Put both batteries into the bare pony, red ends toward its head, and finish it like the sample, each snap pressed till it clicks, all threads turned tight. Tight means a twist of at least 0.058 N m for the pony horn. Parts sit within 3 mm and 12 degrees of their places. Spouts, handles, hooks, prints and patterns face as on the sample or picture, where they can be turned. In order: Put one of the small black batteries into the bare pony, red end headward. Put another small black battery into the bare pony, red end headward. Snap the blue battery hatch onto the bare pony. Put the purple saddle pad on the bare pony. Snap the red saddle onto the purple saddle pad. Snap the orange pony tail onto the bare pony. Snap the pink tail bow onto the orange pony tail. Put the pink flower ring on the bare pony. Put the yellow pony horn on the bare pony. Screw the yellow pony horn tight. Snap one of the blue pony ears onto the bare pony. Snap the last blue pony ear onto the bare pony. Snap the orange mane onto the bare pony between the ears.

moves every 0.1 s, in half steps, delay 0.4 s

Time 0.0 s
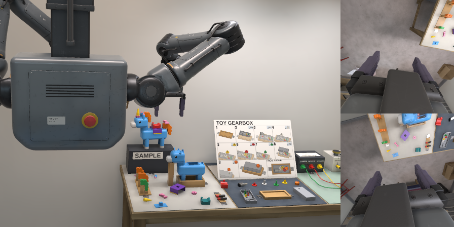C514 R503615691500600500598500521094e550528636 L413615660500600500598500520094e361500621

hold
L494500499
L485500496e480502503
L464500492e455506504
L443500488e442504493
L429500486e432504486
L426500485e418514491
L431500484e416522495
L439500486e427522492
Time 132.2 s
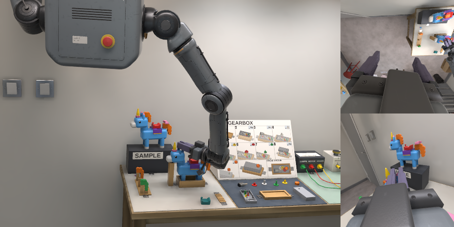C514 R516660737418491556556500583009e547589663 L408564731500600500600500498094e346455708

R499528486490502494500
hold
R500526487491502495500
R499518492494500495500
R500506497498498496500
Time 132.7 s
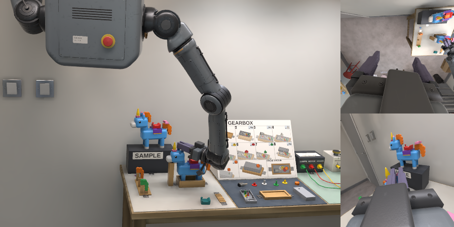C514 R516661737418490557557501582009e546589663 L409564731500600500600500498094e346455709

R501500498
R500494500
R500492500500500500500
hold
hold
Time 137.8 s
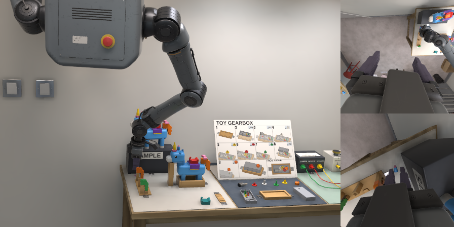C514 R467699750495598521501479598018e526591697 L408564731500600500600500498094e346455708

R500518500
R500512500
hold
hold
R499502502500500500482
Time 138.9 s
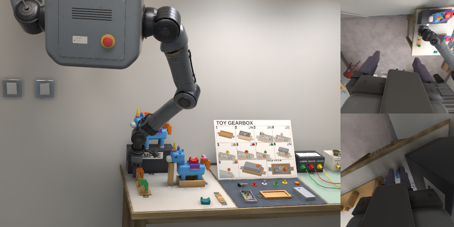C514 R468708750496598521502479598016e521593697 L408564731500600500600500498094e346455708

hold
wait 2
R501488498
R501472496
R505448491500502503500
R506428484502502507500
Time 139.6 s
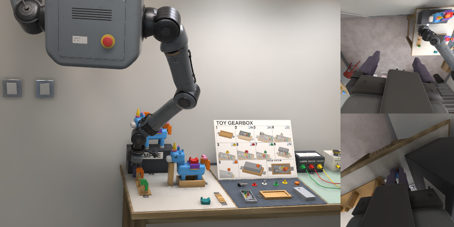C514 R467708750495598521502479598012e520593697 L408564731500600500600500498094e346455708

R515410470510504519500
R522398456514508533500e624452440
R535400440518512547500e634432419
R540406434522514558500e627420403
R548414425524514562500e609410399
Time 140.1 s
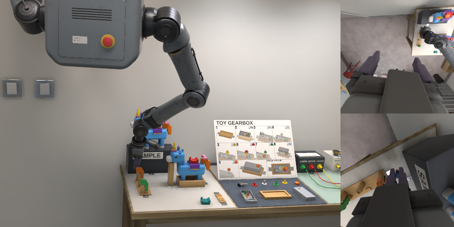C514 R469692746489596525505475597012e536589691 L408564731500600500600500498094e346455708

R557422423522512563500
R569430425522510563500
R579438428520510564500
R591448438518508565500
R600458459518506565500
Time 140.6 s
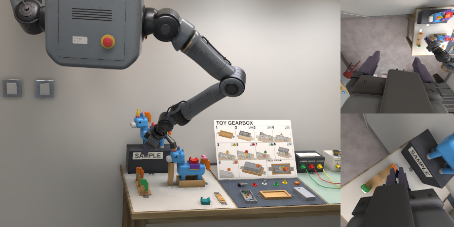C514 R481667728449574545532468589012e567567667 L408564731500600500600500498094e346455708

R601470491517502567500
R591484522517500567500
R569498545515498563500
R548510551512496557500e391634486
R532520546508496546500e390616512
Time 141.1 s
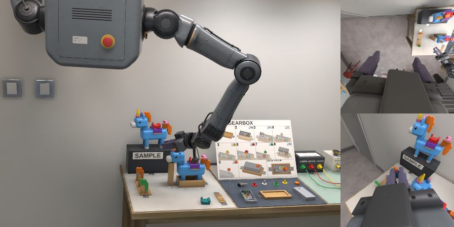C514 R508653717421519558555483582012e571560655 L408564731500600500600500498094e346455708

R523524532507498535500e401586542
R510520519504500519500e433550543
R502514507e467524524
R501510498499500502500e487510510
R500506497e494506508
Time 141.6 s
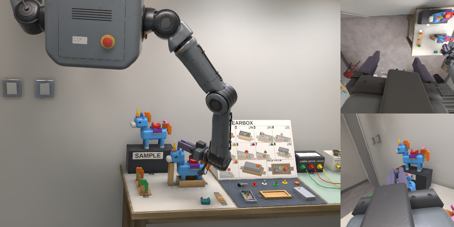C514 R518656728419481555556498583012e546590657 L408564731500600500600500498094e346455708

R499504502e495504506
R497504500e496504505
Re499502502
R501502498
hold
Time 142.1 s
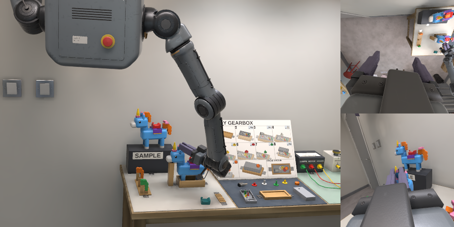C514 R518659728420478555557500582012e541593660 L408564731500600500600500498094e346455708

hold
hold
R500504500502498501500
R502510501502496501500
R500510503
R499508502
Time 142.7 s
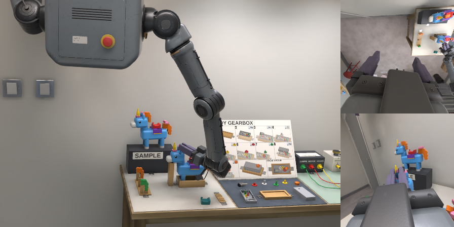C514 R518659728420478555557500582012e540593661 L408564731500600500600500498094e346455708

R501508498
R500508500
hold
R500502500
hold
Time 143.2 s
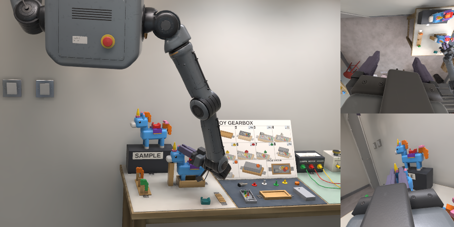C514 R519662728419477554555500583012e536596666 L408564731500600500600500498094e346455708

hold
R498504499
R500510497497502500500
R498514496496502499500
R498520493493504496500
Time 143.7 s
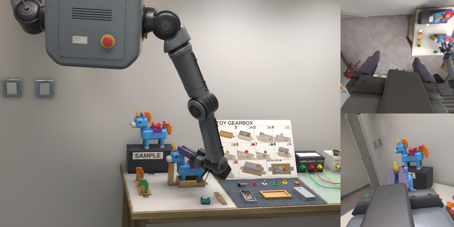C514 R518662728419477554555500583012e535596667 L408564731500600500600500498094e346455708

R496526492491504495500
R498526490
R498526490491502492500
hold
R500514494494500495500
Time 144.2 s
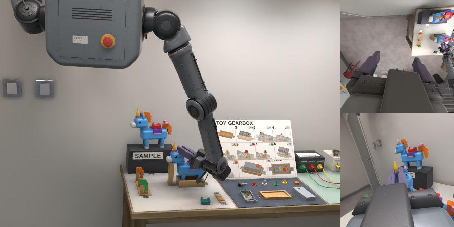C514 R518663728420476555556501583012e533597668 L409564731500600500600500498094e346455709

R500504497500498497500
R500498500500496497500
R502492501500498500500
hold
hold
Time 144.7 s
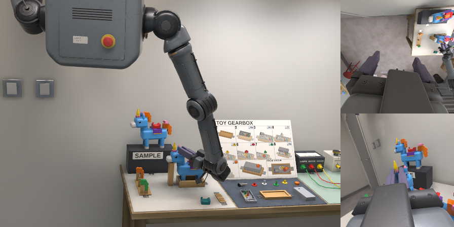C514 R518663728420476555556500583012e534597667 L408564731500600500600500498094e346456708

hold
hold
hold
R499496502
R499494502
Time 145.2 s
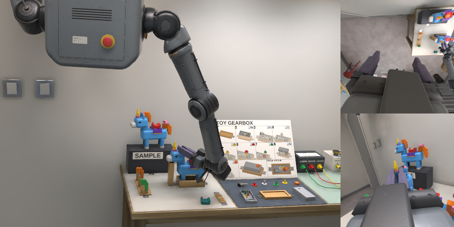C514 R519662728419477554556501583012e535596667 L408564731500600500600500498094e346455708

hold
R500498500
hold
hold
R500506500
R500512500500500500510
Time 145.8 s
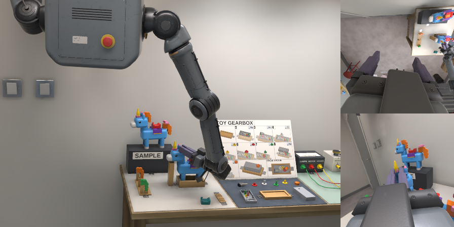C514 R518662728419477554556500583012e537596665 L408564731500600500600500498094e346455708

R499508502500498500507
hold
R500500500500500500500
R503502500
R511496493
R520488486500500497511
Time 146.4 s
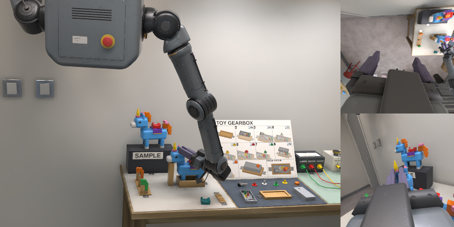C514 R518663728419476553555500584015e534597669 L408564731500600500600500498094e346455708

R542474472500500494500
R560462459498502487500
R571452450496502473500
R569446449494502461500
R553444456492500454500
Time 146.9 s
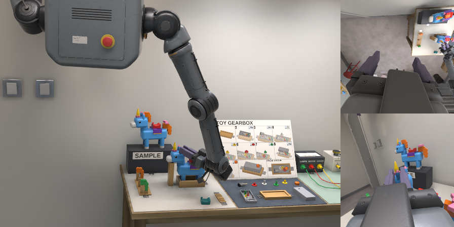C514 R523660725419478554555499583019e540594663 L408564731500600500600500498094e346455708

R528448466492498451500
R494460482491498448500
R463472497491496448500
R430488514490494447500
R404502526490492447500
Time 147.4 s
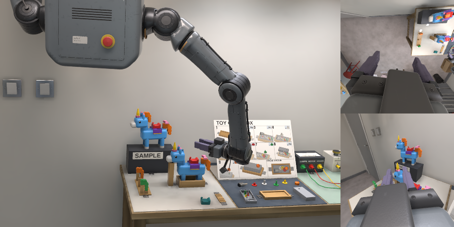C514 R538648714417508555554487583030e570561648 L408564731500600500600500498094e346455708

R387516535489488448500
R381526538486486449500
R383534543484484450500
R390542543483484449500
R396552543483482449500
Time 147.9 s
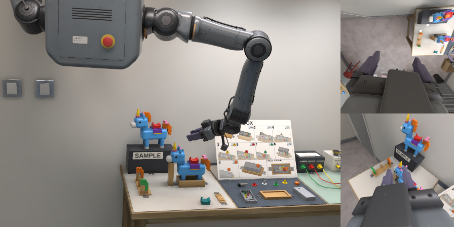C514 R521644716429552548538471588030e580534659 L408564731500600500600500498094e346455708

R400562541482480450500
R408574538480480452500
R419584534479480454500
R438588524476480454500
R457586516478480455500
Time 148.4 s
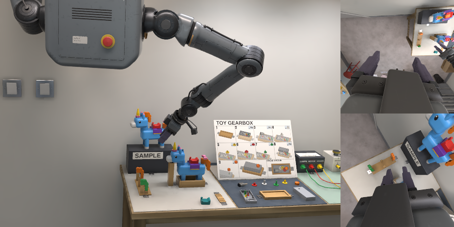C514 R491655728456585529510473596030e569564667 L408564731500600500600500498094e346455708

R478574508480484465500
R493560499484488476500
R501540498493494486500
R501524498497498495500
R501512498
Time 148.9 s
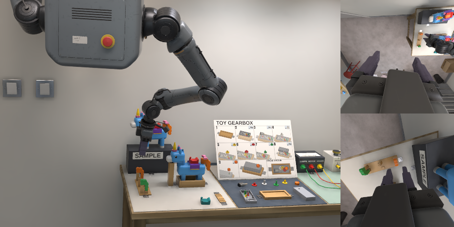C514 R473678736492599506483493598030e537588691 L408564731500600500600500498094e346455708

R500506500
hold
hold
hold
R500508500
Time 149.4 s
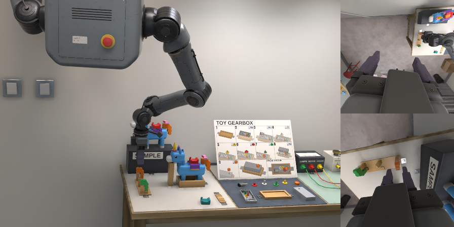C514 R472685736500600500479500598030e531590695 L408564731500600500600500498094e346455708

R501518498
R501528498502502501500
R502536501
R503534500500502500500
R500526500
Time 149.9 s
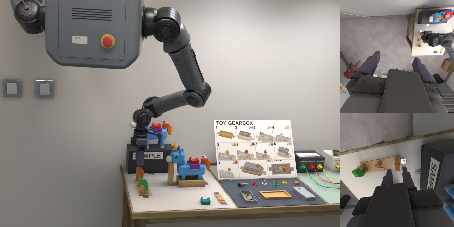C514 R473688735500600500479500598030e530591694 L408564731500600500600500498094e346455708

R500518500
R500510500
R500504500
R500502500
hold
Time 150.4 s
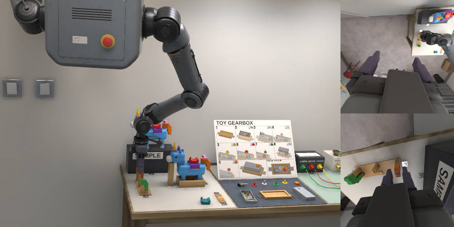C514 R473696735500600500480500598030e528592694 L408564731500600500600500498094e346455708

R500500500500500500470
hold
hold
hold
hold
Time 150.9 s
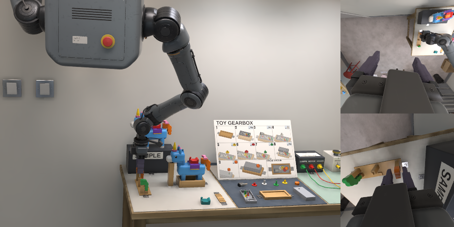C514 R473696735500600500480500598030e528592694 L408564731500600500600500498094e346455708

hold
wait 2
R500486500
R501468498
R509442492
R521418481
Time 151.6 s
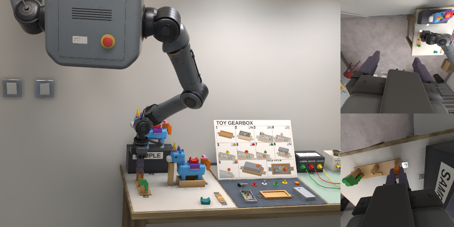C514 R473696735500600500480500598013e528592694 L408564731500600500600500498094e346455708

R544406466
R566404453e579462475
R583408452e594436485
R596412458e602410494
R604416473e599396492
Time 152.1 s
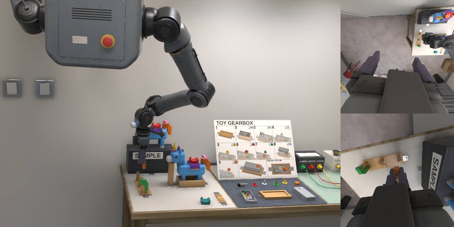C514 R478679731500600501480499598013e538588690 L408564731500600500600500498094e346455708

R608422487e588394483
R606438511e569406477
R601458533
R582492548
R560526550
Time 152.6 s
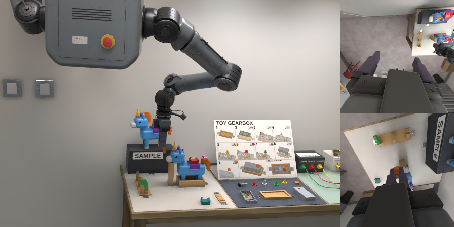C514 R503655722500600501480499598013e564565686 L408564731500600500600500498094e346456708

R531548534
R513556519
R505542507
R502522501
R500510500
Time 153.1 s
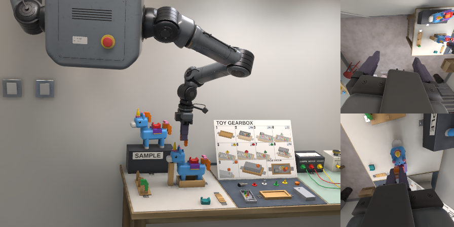C514 R523655733499600500480500598013e569557684 L408564731500600500600500498094e346456708

R498506499
R500504500
hold
hold
hold
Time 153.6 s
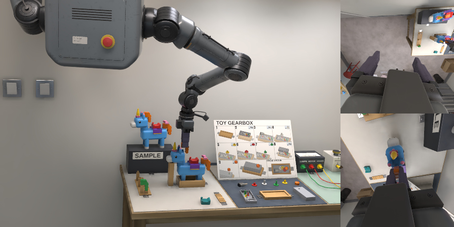C514 R523662734500600500480500598013e568560684 L408564731500600500600500498094e346456708

R500500500
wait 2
R500506500
R500510500
R500510500
R500508500
R500508500
R500510500
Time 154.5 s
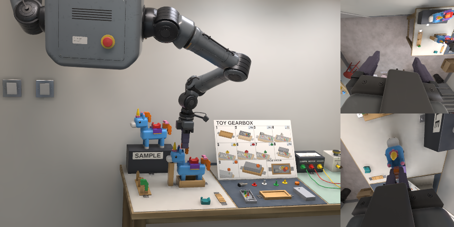C514 R523664734500600500480500598013e567560684 L408564731500600500600500498094e346456708

hold
hold
hold
R498504499
R498510496498500499500
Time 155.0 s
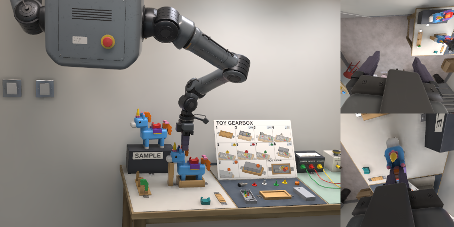C514 R523666734500600500480500598013e567561684 L408564731500600500600500498094e346456708

R499514492
R498522487498502499500
R497526485
R497528482497502497500
hold
R497526482
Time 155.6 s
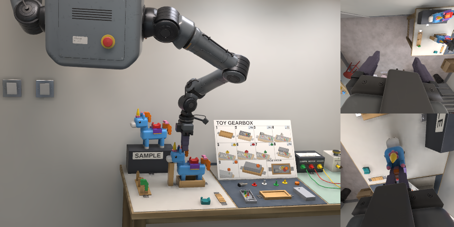C514 R523666734500600500481500598013e566562684 L408564731500600500600500498094e346455708

R498516490498500499500
R500506497499498502500
R500500500
R500494500
R499492502
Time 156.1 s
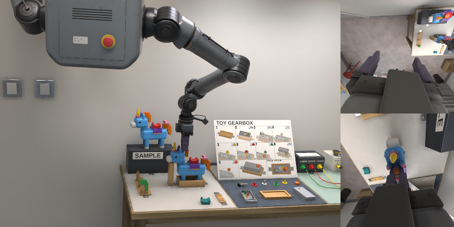C514 R523666734501600500481500598013e566562684 L409564731500600500600500498094e346456708

hold
hold
hold
hold
R500502500
